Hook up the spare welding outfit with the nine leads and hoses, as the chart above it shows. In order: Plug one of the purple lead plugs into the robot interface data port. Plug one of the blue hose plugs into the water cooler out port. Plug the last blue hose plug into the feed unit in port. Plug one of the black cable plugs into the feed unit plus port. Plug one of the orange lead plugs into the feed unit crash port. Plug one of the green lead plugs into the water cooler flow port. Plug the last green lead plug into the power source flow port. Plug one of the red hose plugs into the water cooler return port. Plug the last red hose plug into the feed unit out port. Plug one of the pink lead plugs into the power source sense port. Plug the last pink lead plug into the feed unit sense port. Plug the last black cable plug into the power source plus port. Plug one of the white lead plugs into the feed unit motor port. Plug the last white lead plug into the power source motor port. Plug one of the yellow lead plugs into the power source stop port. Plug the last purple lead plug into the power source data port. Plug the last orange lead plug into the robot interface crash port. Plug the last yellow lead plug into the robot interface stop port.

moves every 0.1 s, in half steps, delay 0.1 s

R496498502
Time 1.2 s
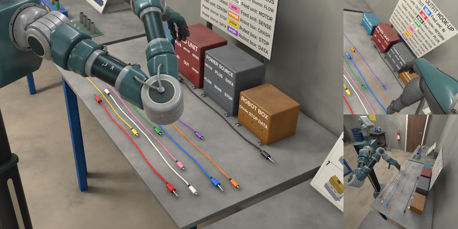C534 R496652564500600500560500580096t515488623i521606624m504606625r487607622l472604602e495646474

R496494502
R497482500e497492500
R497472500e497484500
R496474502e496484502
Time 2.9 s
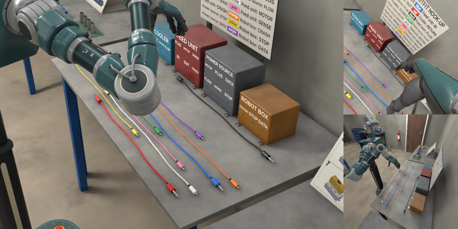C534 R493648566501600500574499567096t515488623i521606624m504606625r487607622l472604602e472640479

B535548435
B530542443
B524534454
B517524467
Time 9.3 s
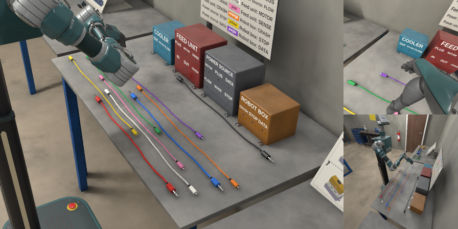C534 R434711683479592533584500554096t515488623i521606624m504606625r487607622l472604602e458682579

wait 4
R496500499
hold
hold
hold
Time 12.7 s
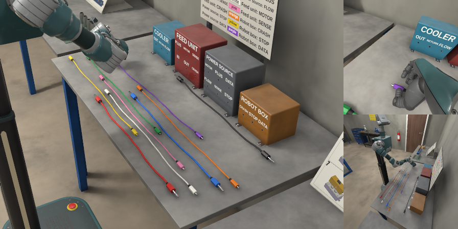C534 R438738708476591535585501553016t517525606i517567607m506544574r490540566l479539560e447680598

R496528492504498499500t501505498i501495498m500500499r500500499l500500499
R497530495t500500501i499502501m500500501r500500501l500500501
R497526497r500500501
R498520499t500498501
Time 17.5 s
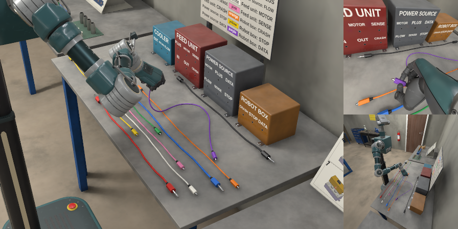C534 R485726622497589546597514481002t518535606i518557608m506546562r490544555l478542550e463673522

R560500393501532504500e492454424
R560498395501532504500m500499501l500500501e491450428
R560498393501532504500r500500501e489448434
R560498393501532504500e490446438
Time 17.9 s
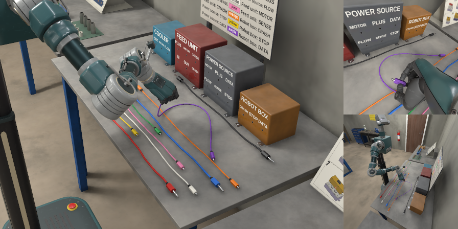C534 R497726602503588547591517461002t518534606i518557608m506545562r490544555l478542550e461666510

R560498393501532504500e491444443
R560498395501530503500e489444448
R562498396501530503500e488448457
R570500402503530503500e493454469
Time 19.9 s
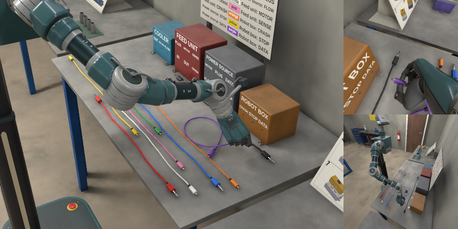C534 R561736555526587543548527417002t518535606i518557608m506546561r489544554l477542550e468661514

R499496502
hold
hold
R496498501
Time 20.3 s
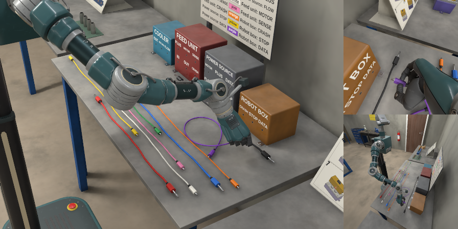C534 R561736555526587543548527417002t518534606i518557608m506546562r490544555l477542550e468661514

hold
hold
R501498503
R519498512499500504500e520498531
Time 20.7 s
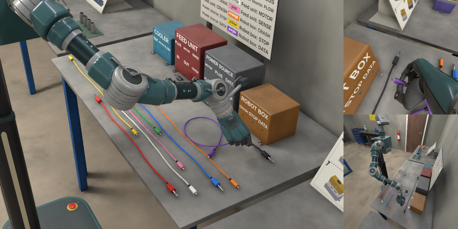C534 R561736555526587543548527417002t518534606i518557608m506546562r490544555l477542550e468661514

R538496525496500507500
R545494531495500509500t501511494i502488493l501499501
R536496526496500507500
R519496512497500503500t501514493i501486491
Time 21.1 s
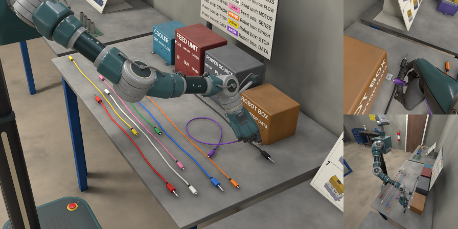C534 R569736560521589541546528416002t518534606i524557608m506546562r490544556l478542550e474661524

Rt502510495i495490494
hold
Rt505510495
R497498501i501490494
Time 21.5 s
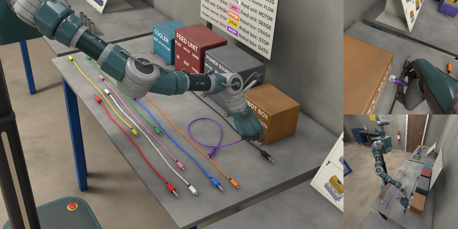C534 R571735560520589540546527416002t517534606i519557608m506546562r490543556l478542551e476661529

hold
hold
hold
R499498502500492500500
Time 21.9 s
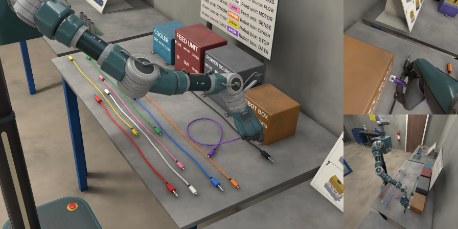C534 R571735560520589540546527416002t519534606i518557608m506546562r490543556l478542551e476661529

R503498505499484502500
R506496508499488502500
R508496509500496500500
R508496509
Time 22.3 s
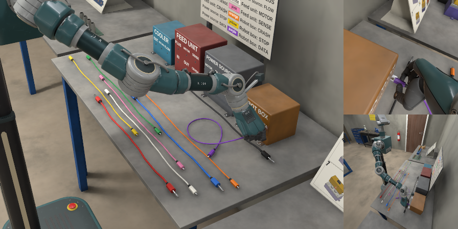C534 R573735562516590541552528419002t519534606i519556608m506546562r490543556l478542551e477661531

R506496508501504498500
R504494508500506500500t501513493i503488492
R503494509500506500500t502516491i503485490
R505494512500504500500t503518490i504483489
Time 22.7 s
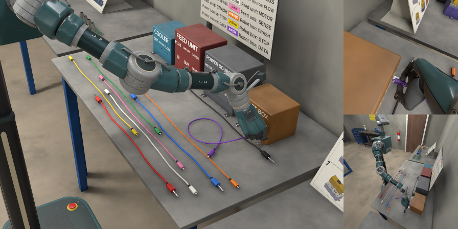C534 R574735562517590541550527418002t517534606i518557608m506546562r490543556l478542551e477661533

R504496514501504498500t503520488i504482487
R504498514501504498500t504522486i505480485
R505498512t504523485i505479484
R507496511500502500500
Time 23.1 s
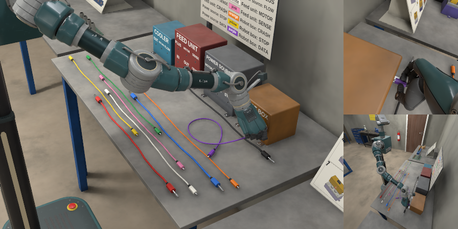C534 R574736562519590540547527416001t516535605i519557607m506546562r490543556l478542551e478661536

R507492511t505522486
R507490511501502498500
R507490513501502498500
R506492514
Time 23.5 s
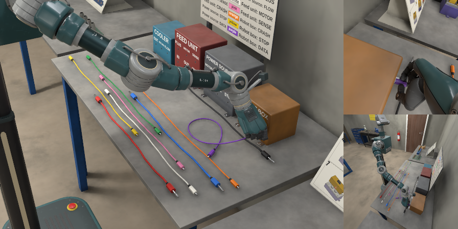C534 R575735562520590539546527415001t515535606i519557608m506546562r490543556l478542551e478661537

hold
hold
R501494511503496499500
R497494510503492499500
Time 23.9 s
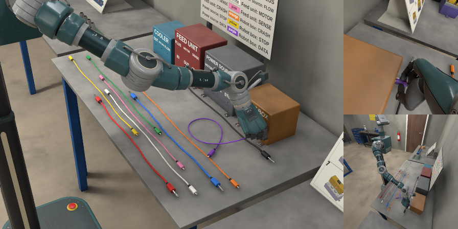C534 R574735562520590539546527415001t515535606i519557608m506546562r490543556l478542551e478661537

R496496511
R499494516500498500500
R502496515500502500500
R504496514
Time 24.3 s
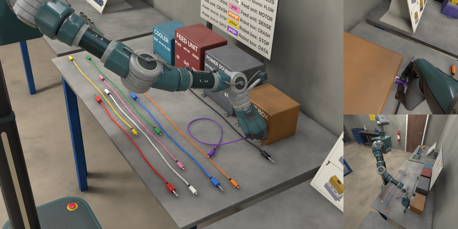C534 R574736563519590539547527416001t516535605i519557607m506546562r490543556l478542551e478661536

R505494510
R504492508
R503488509501500498500
R500488513
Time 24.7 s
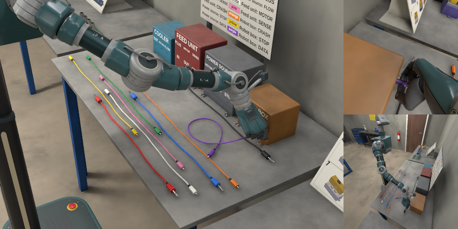C534 R575735563519590539547527416001t516535605i519557608m506546562r490543556l478542551e478661537

R499490516
R499494516502500501500
R500496515
R502498513501500498500
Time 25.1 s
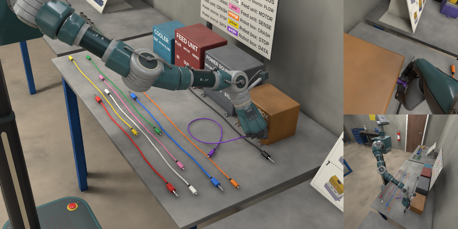C534 R575735563519590539545527415001t517535605i518557608m506546562r490543556l478542551e478661537

R503498509501500498500
R504496508
R506492508
R505490510
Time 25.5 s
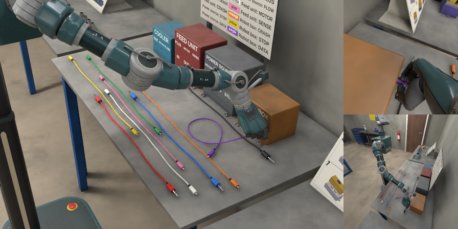C534 R575735563520590539545527415001t517535605i518557608m506546562r490543556l478542551e478661538

R504490514
R503490516
R505492516
R506494514
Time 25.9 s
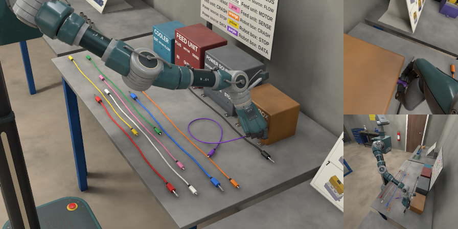C534 R575735563519590539545527415001t516535605i518557608m506546562r490543556l478542551e479661539

Rt506522487
hold
hold
R502496507t503512494i502488493
R497496501500500500500t499500500i500499500
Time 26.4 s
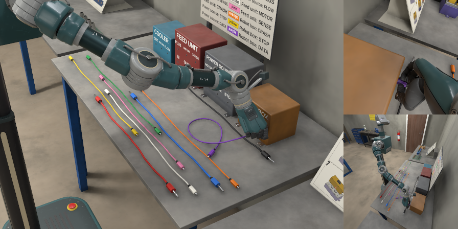C534 R575735563520590539545527415001t517535605i519557608m506546562r490543556l478542551e479661538

R497496503t499499500i498501500
R497492503t500498500i495501499
R490474497t501497500i499501499
R482456490500496500500t501497500i500501499
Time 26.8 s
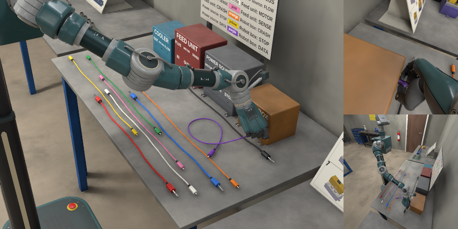C534 R575735564519590539545527415004t516533606i518560609m506546562r490543556l478542551e478660536

R454454486499480497500t500495500i499506499m500499504r500498503l500499503e482482411
R427466486497462495500t501497501i499505500m500499506r500499503
R416476488498452493500i499504500r500498506l501498506
R418478495498450493500m500500506r500499504
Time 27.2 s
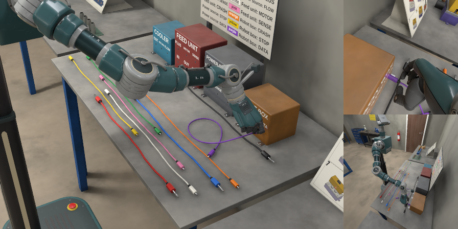C534 R567727561516590540557525422011t517529606i518564608m506545565r490542558l478541553e474657520

R425476500498450493500m500500505l501500503
R429472499500450494500m500499505r500500502l500500502
R434470498500450494500m500499504r500500502
R436468497500450494500m500500502l500500502
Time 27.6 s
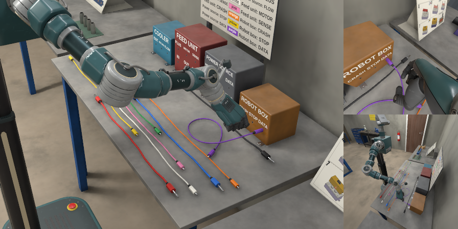C534 R550722560506590542582519446011t517529607i518565608m506544572r490541562l478540557e465650501

R438468497502450494500m500500501r500500502
R438468497502450494500l501500501
R438468497502450494500
R435468499502450494500r500499501
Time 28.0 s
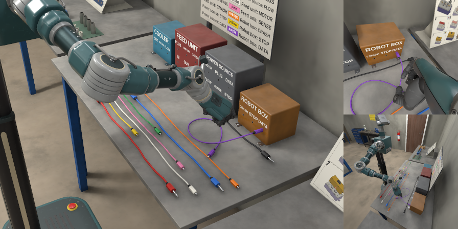C534 R537716560495591542597515479011t517529607i518565608m506544574r490541565l478539559e459638490

R434470498504450495500
R431472500504450495500
R427474498506450495500
R420478500506450495500
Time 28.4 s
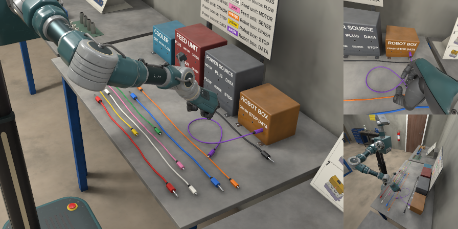C534 R523710559484591540598510516011t517529607i518565608m506544574r490540566l479539559e453627484

R418488500506454495500
R426494502506460495500
R453498502503476497500
hold
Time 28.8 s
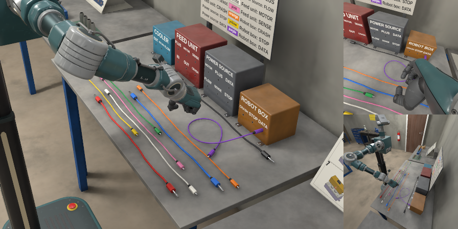C534 R506707559476590536588505547011t517529607i518565608m506544574r490540566l479539559e449617481

hold
hold
hold
hold
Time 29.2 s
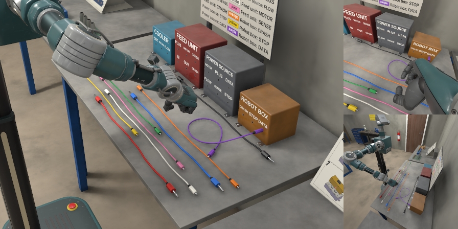C534 R504707559475590535586505550011t517529607i518565608m506544574r490540566l479539559e448617481

R494498505
hold
R496500505
hold
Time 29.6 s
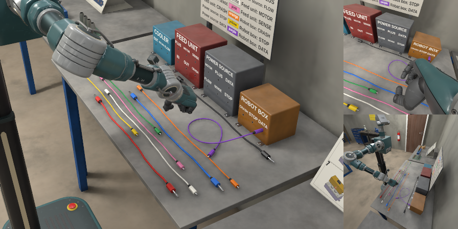C534 R504707559475590535586505550011t517529607i518565608m506544574r490540566l479539559e448616481

hold
hold
B500502500
B500510500
B500521500
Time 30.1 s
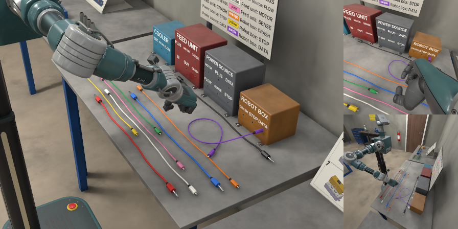C534 R504707559475590535586505550011t517529607i518565608m506544574r490540566l479539559e448617481

B500533501
B501543501
B501552500
R496498505 B501558500
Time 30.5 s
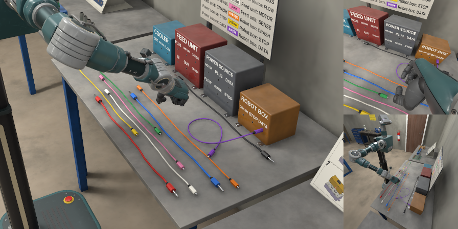C534 R495707575475590535586505550011t517529607i518565608m506544574r490540566l479539559e440617497

B501563501
B501566501
B501568500
B501568500
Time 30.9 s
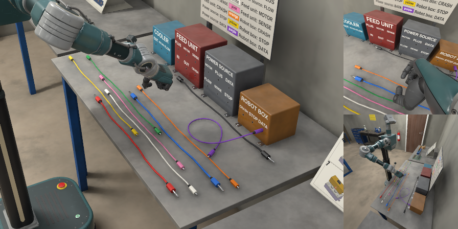C534 R484707597475590535586505550011t517529607i518565608m506544574r490540566l479539559e430617515

B501565500
B501561501
B501555501
B501547500
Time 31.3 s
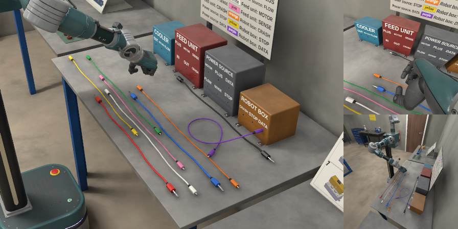C534 R469707624474590535586505551011t517529607i518565608m506544574r490540566l479539559e414617545

B501538500
B501528500
B500517500
hold
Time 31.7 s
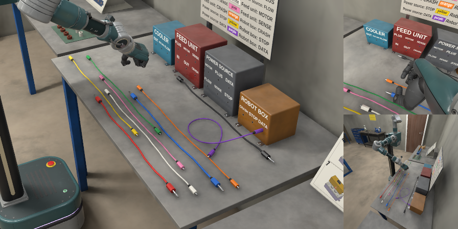C534 R464707635475590535586505551011t517529607i518565608m506544574r490540566l479539559e409617555

hold
hold
hold
hold
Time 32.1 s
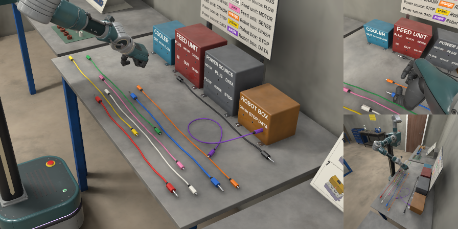C534 R464707634474590535586505551011t517529607i518565608m506544574r490540566l479539559e408617556

hold
hold
hold
R497502503t500499500
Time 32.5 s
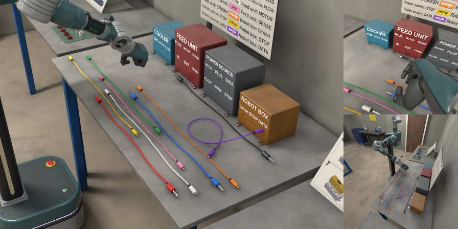C534 R463707635474590535586505551011t517529607i518565608m506544574r490540566l479539559e408617556

R495520503t499496500i499504500
R494546500
R494576500497502501500
R494594500t500499500i500501500
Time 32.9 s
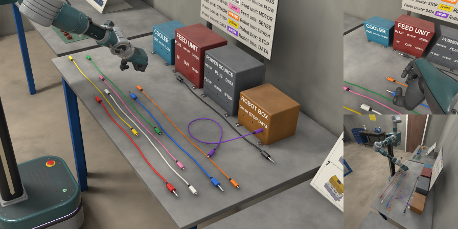C534 R463716635474590535586505550016t517525607i517569608m506544574r490540566l479539559e410622558

R494598498497500501500
R494588498497502501500
R494566500
R494544500
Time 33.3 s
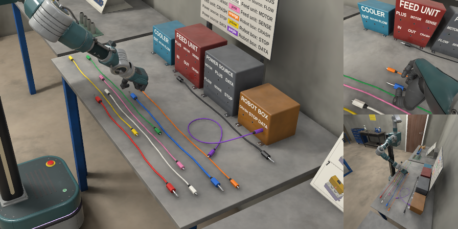C534 R462734634473590534587507549016t517525607i517569608m506544574r490540566l479539559e413633561

R496520501498500499500
hold
hold
hold
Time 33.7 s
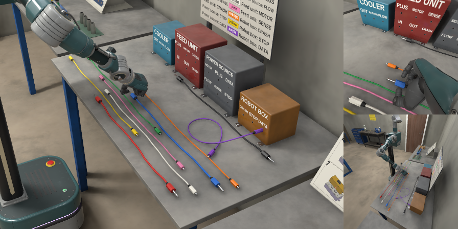C534 R462738634473590534587508549016t517525607i517569608m506544574r490540566l479539559e413637562

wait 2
R499496502
hold
R499496504
hold
